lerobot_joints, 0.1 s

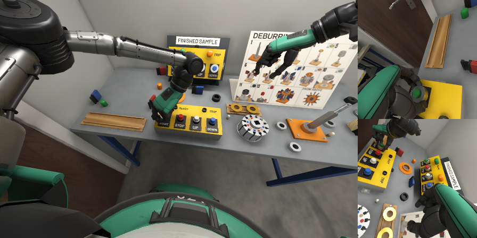R joints 92 59 -75 86 113 -73 -44, 542 -236 202, 0 1 -100, 35 93 1, 19, tips 15 23 124, 15 71 126, 6 43 74, -10 40 66, -21 40 59. L joints 106 22 -113 94 111 -105 -160, 401 116 74, 0 0 -100, 67 -75 0, 30, tips 16 -25 124, 24 -70 125, 7 -71 125, -10 -43 56, -22 -42 50. Torso joints 262. Base. Head 9 49. Camera 121 12 464, 56 10 -82, 15 -99 -2
{"right_j1.pos": 91.7, "right_j2.pos": 58.9, "right_j3.pos": -75.2, "right_j4.pos": 85.7, "right_j5.pos": 112.7, "right_j6.pos": -73.3, "right_j7.pos": -44.4, "right_grip.pos": 20, "right_thumb_x.pos": 14.6, "right_thumb_y.pos": 23.2, "right_thumb_z.pos": 124.2, "right_index_x.pos": 15.0, "right_index_y.pos": 70.8, "right_index_z.pos": 125.8, "right_middle_x.pos": 6.0, "right_middle_y.pos": 43.3, "right_middle_z.pos": 74.1, "right_ring_x.pos": -9.9, "right_ring_y.pos": 40.2, "right_ring_z.pos": 66.0, "right_little_x.pos": -21.1, "right_little_y.pos": 39.5, "right_little_z.pos": 59.2, "left_j1.pos": 105.6, "left_j2.pos": 21.9, "left_j3.pos": -113.2, "left_j4.pos": 93.7, "left_j5.pos": 110.7, "left_j6.pos": -105.2, "left_j7.pos": -160.3, "left_grip.pos": 31, "left_thumb_x.pos": 15.7, "left_thumb_y.pos": -25.2, "left_thumb_z.pos": 124.0, "left_index_x.pos": 23.7, "left_index_y.pos": -69.8, "left_index_z.pos": 124.9, "left_middle_x.pos": 6.6, "left_middle_y.pos": -70.9, "left_middle_z.pos": 125.1, "left_ring_x.pos": -10.0, "left_ring_y.pos": -43.4, "left_ring_z.pos": 55.6, "left_little_x.pos": -21.9, "left_little_y.pos": -41.9, "left_little_z.pos": 50.4, "t1.pos": 262.2, "forward.pos": 0.0, "left.pos": 0.0, "turn_left.pos": 0.0, "pan.pos": 8.5, "tilt.pos": 49.2}

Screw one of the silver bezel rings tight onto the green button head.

{"right_j1.pos": 91.7, "right_j2.pos": 59.0, "right_j3.pos": -75.1, "right_j4.pos": 85.8, "right_j5.pos": 112.7, "right_j6.pos": -73.3, "right_j7.pos": -44.4, "right_grip.pos": 20, "right_thumb_x.pos": 14.6, "right_thumb_y.pos": 23.4, "right_thumb_z.pos": 124.3, "right_index_x.pos": 14.8, "right_index_y.pos": 70.4, "right_index_z.pos": 125.7, "right_middle_x.pos": 5.9, "right_middle_y.pos": 43.5, "right_middle_z.pos": 74.4, "right_ring_x.pos": -10.0, "right_ring_y.pos": 40.2, "right_ring_z.pos": 65.5, "right_little_x.pos": -20.8, "right_little_y.pos": 39.6, "right_little_z.pos": 59.3, "left_j1.pos": 105.3, "left_j2.pos": 22.4, "left_j3.pos": -112.8, "left_j4.pos": 93.0, "left_j5.pos": 112.1, "left_j6.pos": -105.0, "left_j7.pos": -157.8, "left_grip.pos": 18, "left_thumb_x.pos": 15.7, "left_thumb_y.pos": -24.2, "left_thumb_z.pos": 124.0, "left_index_x.pos": 23.7, "left_index_y.pos": -70.8, "left_index_z.pos": 124.8, "left_middle_x.pos": 6.6, "left_middle_y.pos": -71.9, "left_middle_z.pos": 125.1, "left_ring_x.pos": -10.1, "left_ring_y.pos": -43.6, "left_ring_z.pos": 55.5, "left_little_x.pos": -21.5, "left_little_y.pos": -42.0, "left_little_z.pos": 50.3, "t1.pos": 262.2, "forward.pos": -0.1, "left.pos": -0.1, "turn_left.pos": 0.0, "pan.pos": 8.5, "tilt.pos": 49.1}
